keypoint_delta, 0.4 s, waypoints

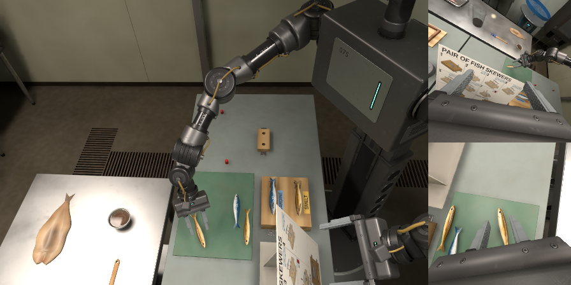R -144 1097 533, 17 84 -51, -95 0 -31, 42. L 187 749 290, -75 64 14, -3 -25 97, 110. Base. Camera 1164, -6 77 64, 100 8 0

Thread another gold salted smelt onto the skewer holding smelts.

R498546498500499500500499500 L500500499 B500500500
